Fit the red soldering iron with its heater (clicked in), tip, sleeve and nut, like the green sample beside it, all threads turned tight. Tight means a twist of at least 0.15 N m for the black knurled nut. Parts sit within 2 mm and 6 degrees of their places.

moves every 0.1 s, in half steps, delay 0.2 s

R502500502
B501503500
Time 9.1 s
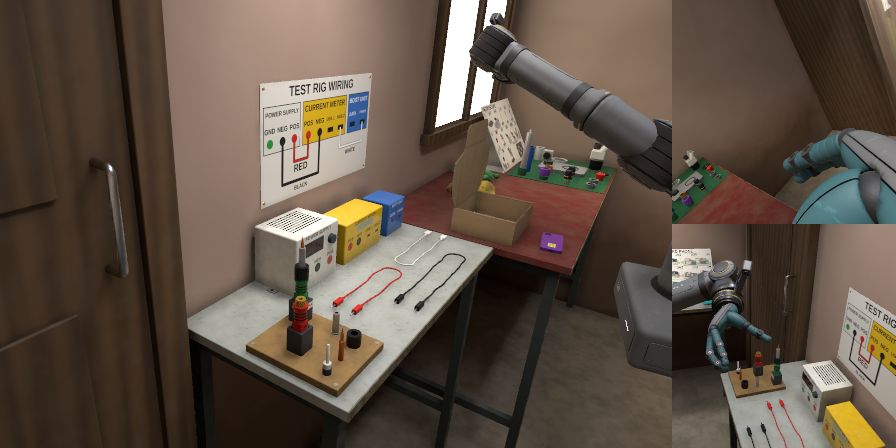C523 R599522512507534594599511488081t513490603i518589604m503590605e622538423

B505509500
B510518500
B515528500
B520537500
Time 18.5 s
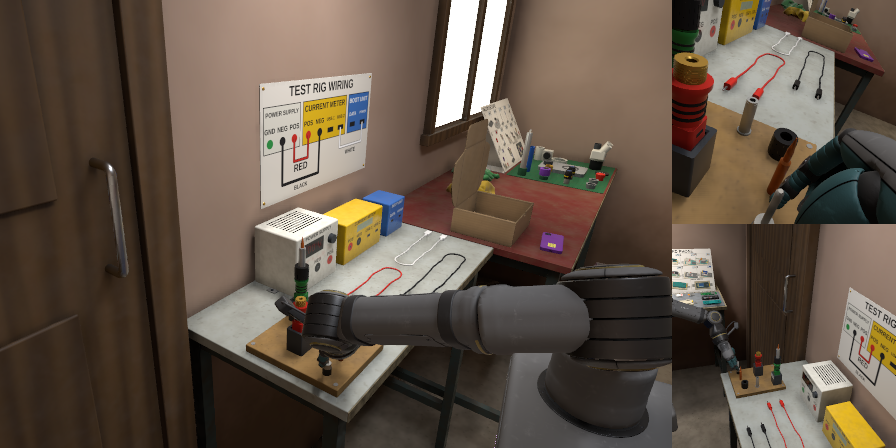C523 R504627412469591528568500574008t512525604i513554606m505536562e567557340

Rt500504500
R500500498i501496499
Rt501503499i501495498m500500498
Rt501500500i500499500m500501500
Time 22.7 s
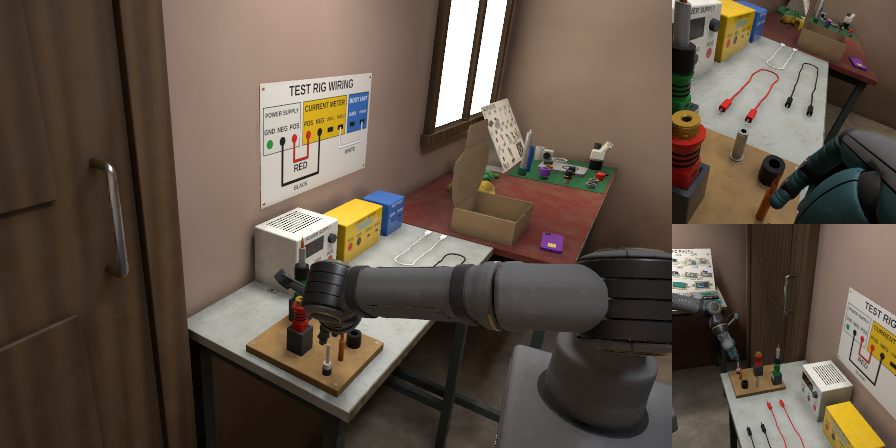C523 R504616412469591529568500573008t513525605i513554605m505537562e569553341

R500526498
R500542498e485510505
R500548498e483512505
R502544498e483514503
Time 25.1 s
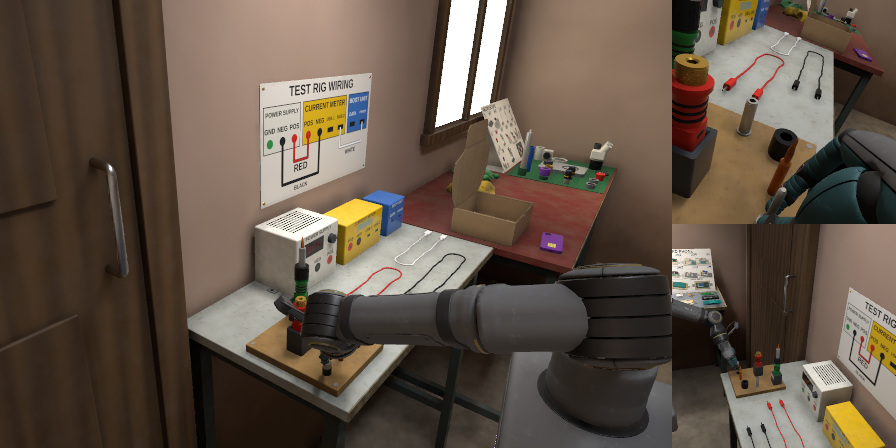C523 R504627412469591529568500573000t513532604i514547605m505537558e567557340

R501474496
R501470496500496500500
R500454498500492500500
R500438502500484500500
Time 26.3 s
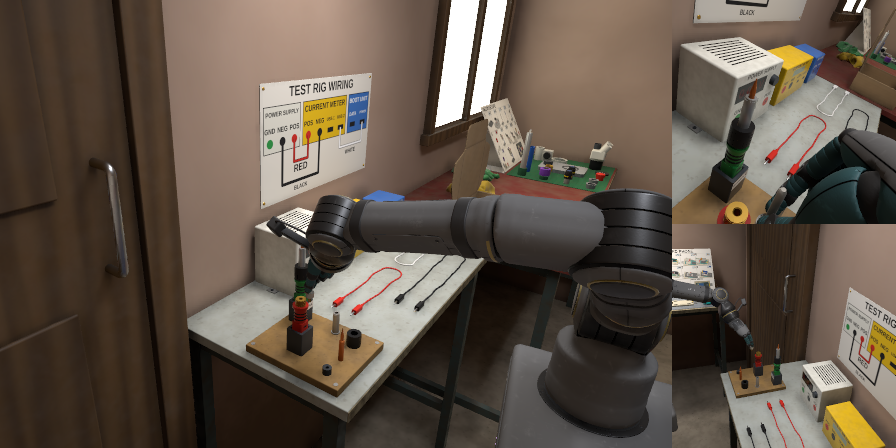C523 R495598424463591518544500590000t513532604i514547605m505537558e570543348

R492518509500486502500
R498528502500488500500
R502522498
hold
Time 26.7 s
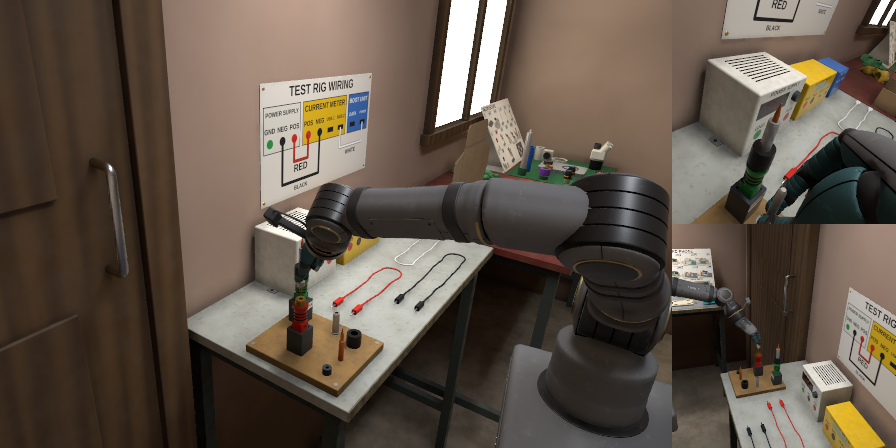C523 R491598428461591515535500594000t513532604i514547605m505537558e568541352

hold
hold
R501500496504500499500
R499502496509500498500
R499504496
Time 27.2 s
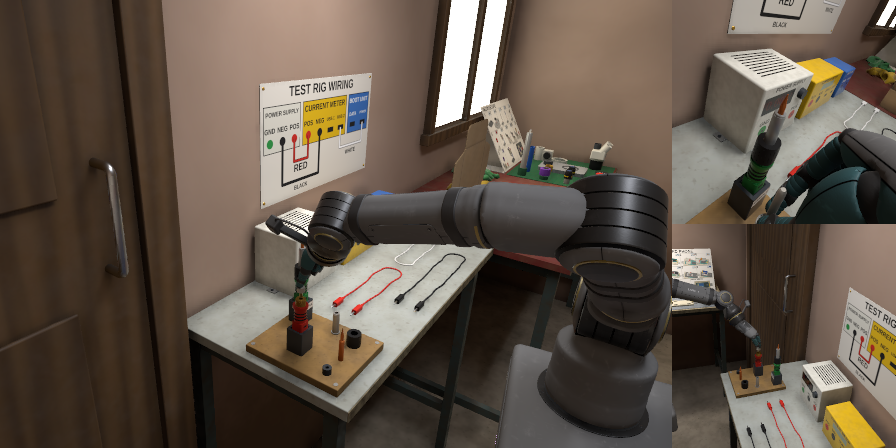C523 R492600428461591514533500594000t513532604i514547605m505537558e568541352

R501506496e495504503
R503508496e496498507
R502508498
R500506498
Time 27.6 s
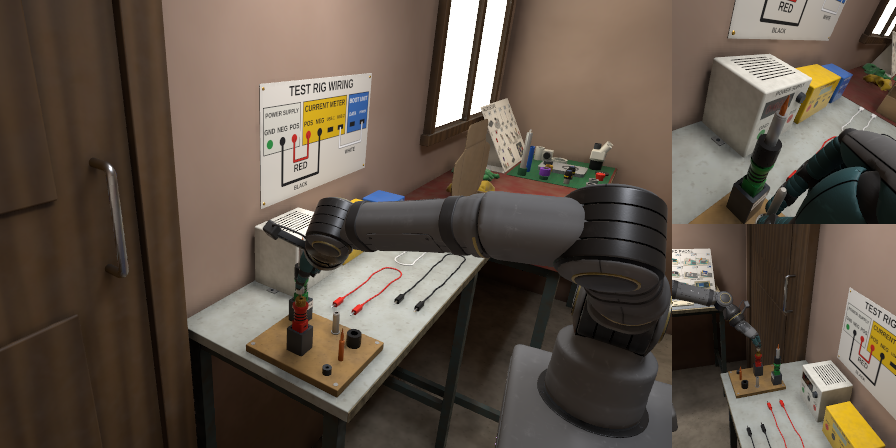C523 R491601428462591517533496594000t513532604i514547605m505537558e567543351

hold
hold
hold
R503504496
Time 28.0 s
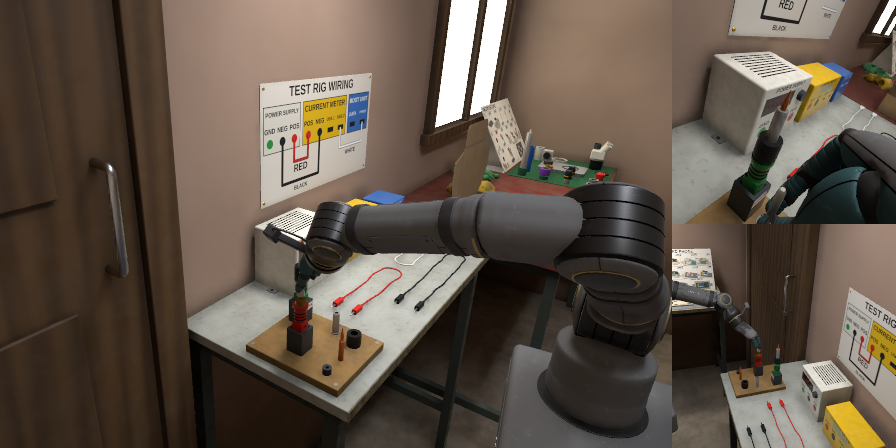C523 R491602428462591517533496594000t513532604i514547605m505537558e567543351

R503510496
R503514496
R500514498
R500512498
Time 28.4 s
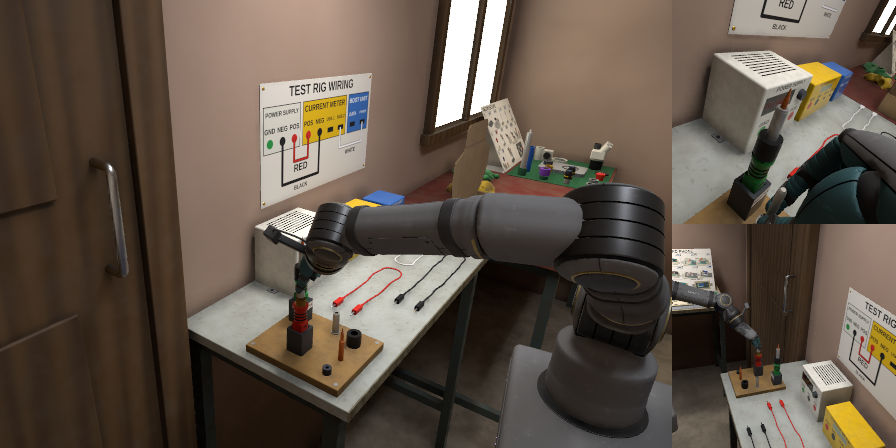C523 R491603428462591517533496594000t513532604i514547605m505537558e567543351

R500514498
R503516496
R502518498
R500520498
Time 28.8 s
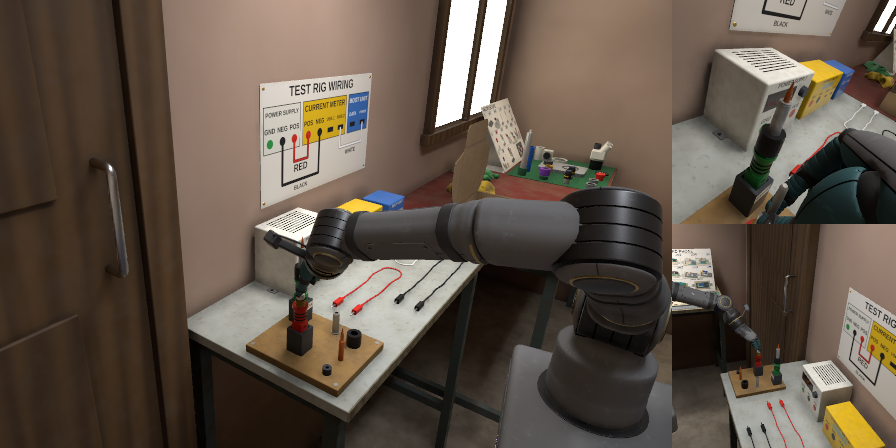C523 R491605428462591517533496594000t513532604i514547605m505537558e567544351

R500516498
R501510496
R501502496
R500496498
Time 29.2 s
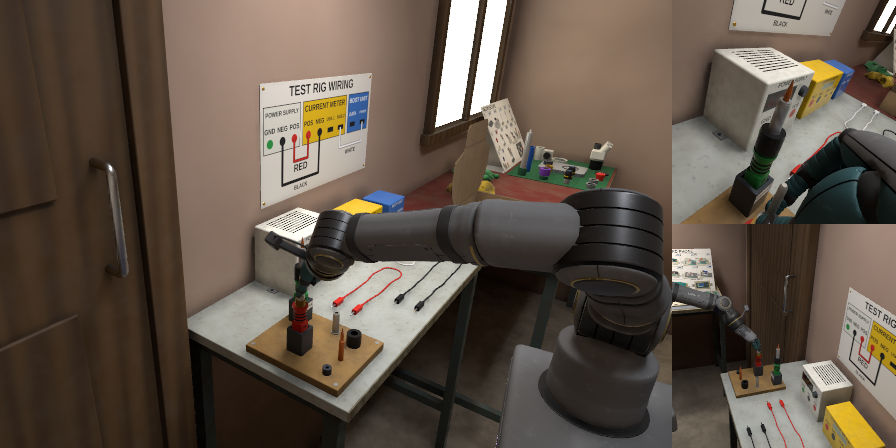C523 R492605428461590518533496594000t514532604i514546605m505537558e566544351

R500492498
R500490498
R501490496
hold
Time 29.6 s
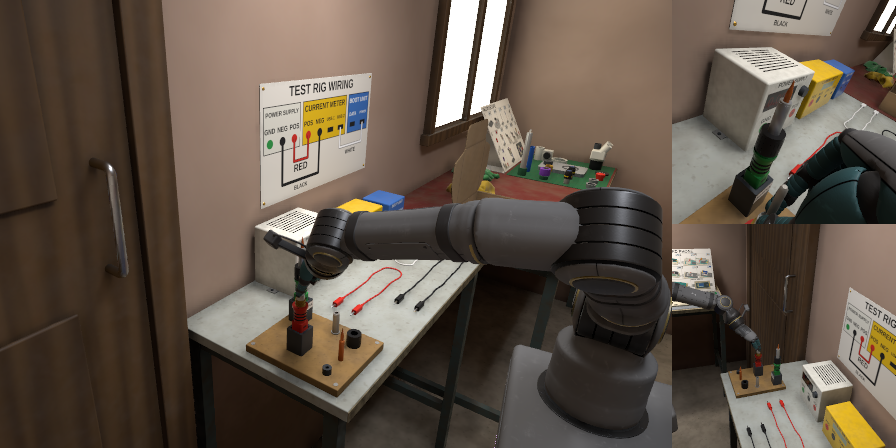C523 R491604428462591517533496594000t513532604i514547605m505537558e567544351

hold
hold
R502504498
R502508498
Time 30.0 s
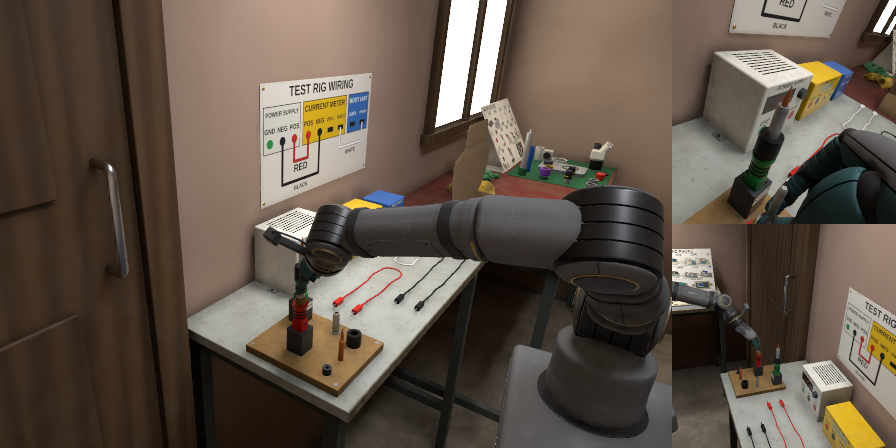C523 R491603428462591517533496594000t513532604i514547605m505537558e567543351

hold
hold
hold
Rt501502500i500498500
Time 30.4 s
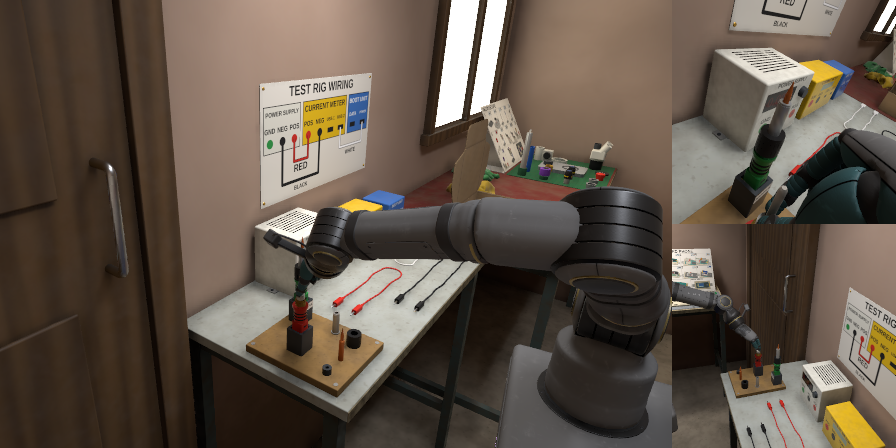C523 R491604428462591517533496594000t513532604i514547605m505537558e567544351

Rt500501500i500499500
Rt500499500i500501500
hold
Rt500498500i500502500
Rt500497500i500503500
Rt500495500i499506500m500500501
Rt500495500m500500502
Rt500496500i499504500m500499503
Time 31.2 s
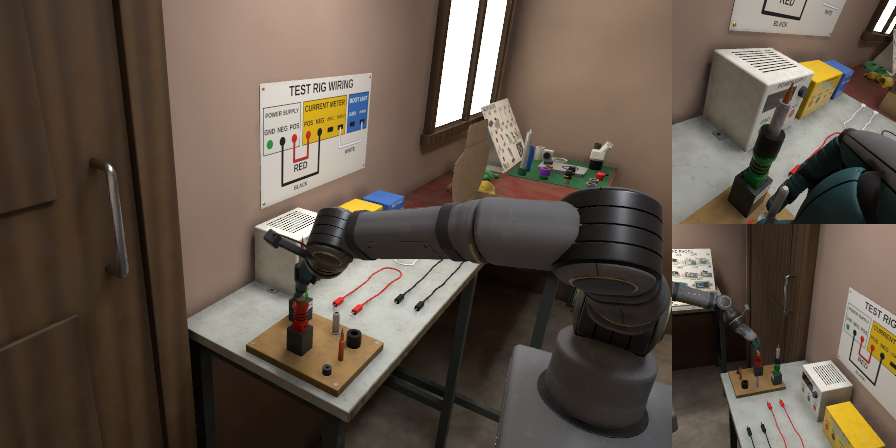C523 R491604428462591517533496594002t513529604i514549605m505537558e567544351

Rm500500503
R501496496i500502500
R501484496t500499500
R500470498
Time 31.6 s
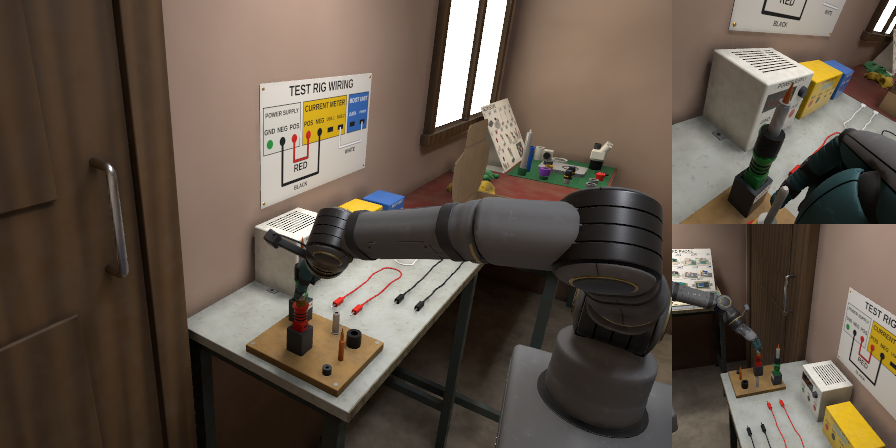C523 R491604428462591517533496594009t513524604i513554605m505537562e567544351

R500452498
R503442496
R509454494500500502500
R520478492499500504500
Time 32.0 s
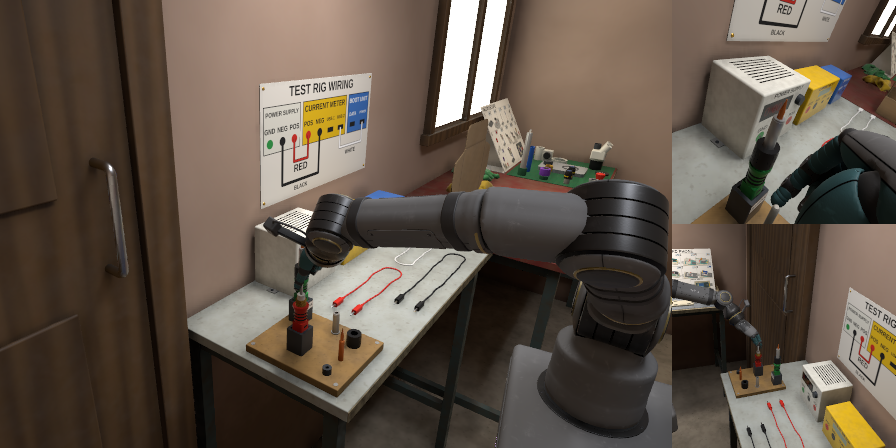C523 R491598428462591517533496594010t513524604i513555605m505537562e568542351

R535514487501500504500
R549540481501500506500
R564562475500500508500
R573572472498500508500
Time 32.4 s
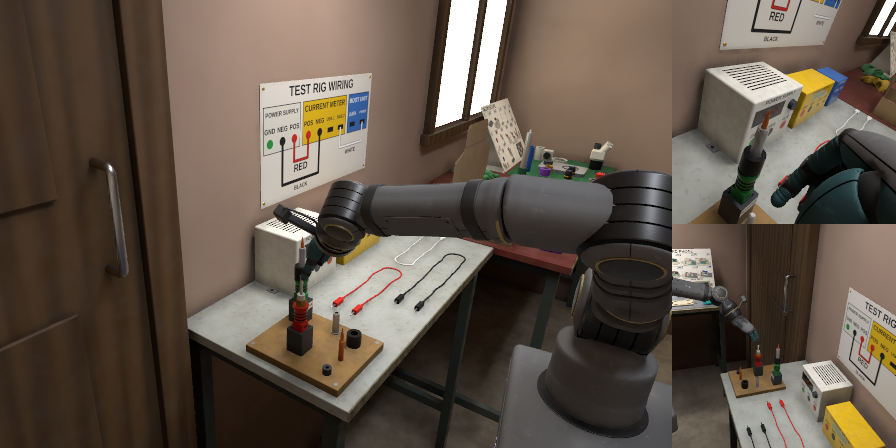C523 R495596426460590517533497594010t513524604i513555605m505537562e572539351

R570570476498500508500
R557560479499500506500
R535548487499500504500
R516538491500500502500
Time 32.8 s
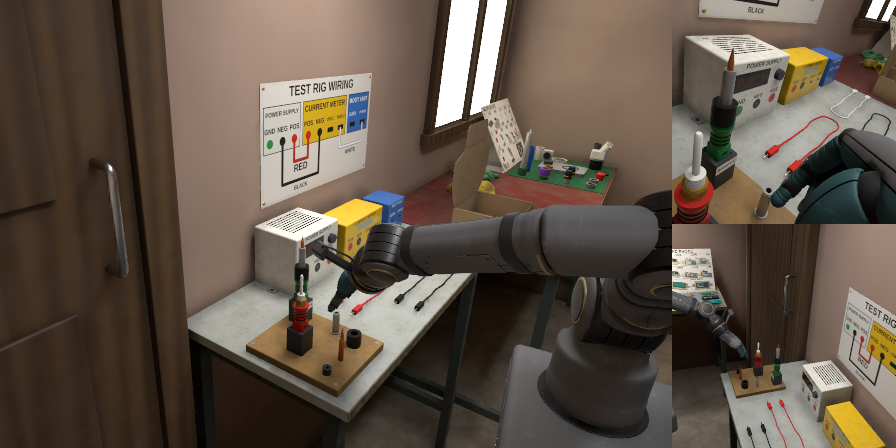C523 R507608422455588516532499595010t513524604i513555605m505537562e581541344

R505524497
hold
hold
hold
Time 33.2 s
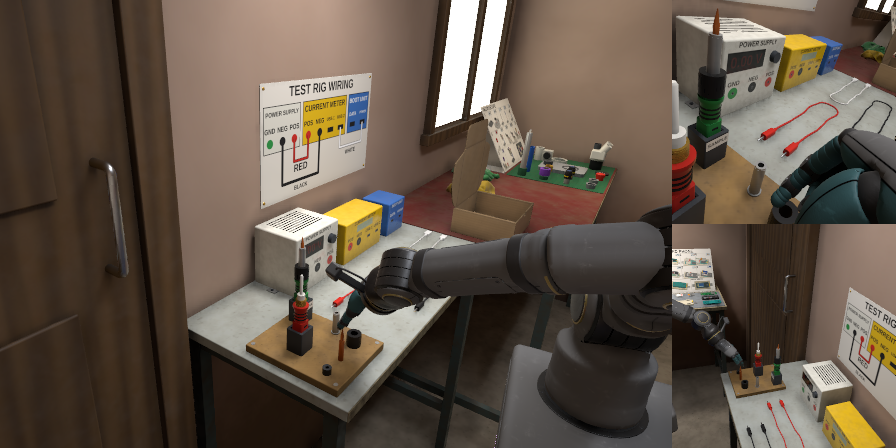C523 R510614421454587516532500595010t513524604i513555605m505537562e582543342

R499512496e489498506
R499526496
R501544496
R503550496
R503546496
